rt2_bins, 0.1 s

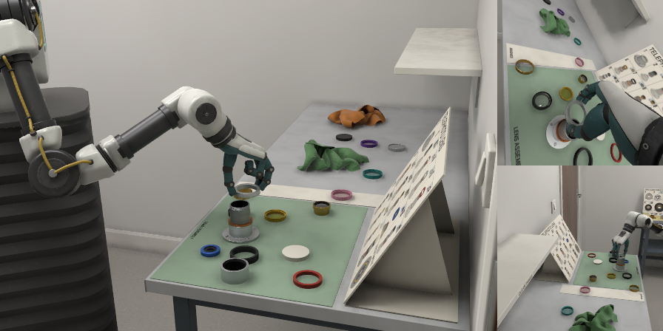R 466 -302 106, 0 0 -100, 98 21 0, 53, tips 15 13 124, 23 80 125, 6 81 125, -10 42 56, -22 41 51. Base. Camera 159 -1483 604, 24 91 -34, 96 -27 -3

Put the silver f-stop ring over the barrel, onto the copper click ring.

0 123 124 127 128 128 128 155 128 128 128 128 128 128 128 128 128 128 128 128 128 128 128 128 128 128
